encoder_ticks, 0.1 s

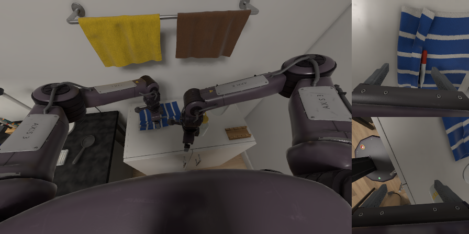R joints 90 31 -112 119 -70 -10 100, 354 -95 458, 0 1 -100, 97 -25 0, 110. L joints 81 14 -107 70 -69 -2 62, 523 65 400, 0 0 -100, 100 9 0, 98. Torso joints 792. Base. Camera 126 -9 1041, 53 -6 -84, -11 -99 0
3077,2406,775,3397,1250,1932,3184,110,2966,2206,828,2839,1265,2025,2750,98,792,0,0,2048

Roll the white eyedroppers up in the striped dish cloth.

3080,2456,759,3450,1251,1910,3222,110,2960,2188,829,2830,1266,2022,2758,99,792,0,0,2048
